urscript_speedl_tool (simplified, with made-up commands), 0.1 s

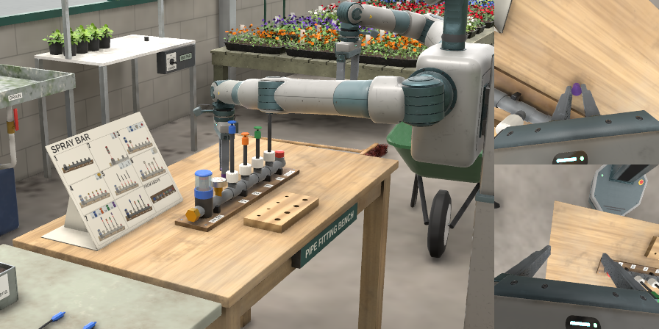R 342 573 2602, 0 100 0, -44 0 -90, 128. L -72 798 2418, 0 100 0, -20 0 98, 23. Base. Camera 842, 0 31 95, 100 0 0

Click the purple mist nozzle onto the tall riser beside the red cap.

right: speedl(in_tool([0.000, 0.000, 0.000, 0.00, 0.00, 0.00]), a=5)
right: rq_move(0)
left: speedl(in_tool([-0.046, -0.016, -0.218, 0.00, 0.00, 0.00]), a=5)
left: rq_move(255)
set_base([0.000, 0.000, 0.00])
